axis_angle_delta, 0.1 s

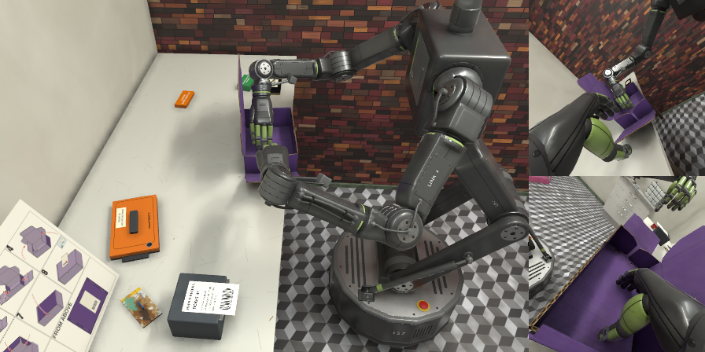R 524 -51 816, 3 2 -100, -16 99 1, 89, tips 15 -6 124, 21 98 125, 5 97 124, -13 99 121, -27 97 106. L 454 279 963, 9 -45 -89, -12 88 -45, 64, tips 15 -7 124, 21 -87 125, 4 -86 125, -13 -87 122, -27 -89 109. Base. Camera 379 1098 1711, 10 -73 -68, -99 -11 -2

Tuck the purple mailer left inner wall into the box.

right position: 0.0 -0.2 -1.2; rotation: -0.84 0.49 -0.23 0.8; gripper: 8.9; thumb: 0.0 0.3 0.1; index: -0.1 0.0 0.0; middle: -0.2 0.5 0.2; ring: 0.0 0.0 0.0; little: -0.1 0.1 -0.1
left position: -0.1 0.6 -3.2; rotation: -0.91 0.42 0.00 1.6; gripper: 6.4; thumb: 0.0 0.0 0.0; index: 0.0 0.0 0.0; middle: 0.0 0.0 0.0; little: 0.0 0.0 0.0
